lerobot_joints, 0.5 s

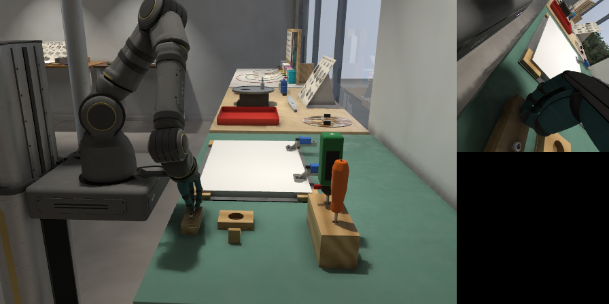R joints -15 31 -61 138 -116 -75 5, 278 -74 39, 10 4 -99, 17 98 6, 0, tips 15 37 101, 19 47 103, 4 48 103. Torso joints 572. Base. Camera 416 -900 435, -6 95 -30, 100 6 -1
{"j1.pos": -14.9, "j2.pos": 31.2, "j3.pos": -60.5, "j4.pos": 138.2, "j5.pos": -116.3, "j6.pos": -75.4, "j7.pos": 4.7, "grip.pos": 0, "thumb_x.pos": 14.7, "thumb_y.pos": 36.6, "thumb_z.pos": 100.7, "index_x.pos": 19.1, "index_y.pos": 46.7, "index_z.pos": 103.1, "middle_x.pos": 4.4, "middle_y.pos": 47.9, "middle_z.pos": 102.6, "t1.pos": 572.5, "forward.pos": 0.0, "left.pos": 0.0, "turn_left.pos": 0.0}

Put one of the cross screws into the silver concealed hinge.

{"j1.pos": -14.8, "j2.pos": 31.3, "j3.pos": -60.4, "j4.pos": 138.2, "j5.pos": -116.2, "j6.pos": -75.4, "j7.pos": 4.7, "grip.pos": 19, "thumb_x.pos": 12.4, "thumb_y.pos": 26.9, "thumb_z.pos": 104.8, "index_x.pos": 20.1, "index_y.pos": 50.8, "index_z.pos": 105.2, "middle_x.pos": 5.5, "middle_y.pos": 51.0, "middle_z.pos": 104.8, "t1.pos": 572.4, "forward.pos": 0.0, "left.pos": 0.0, "turn_left.pos": 0.0}
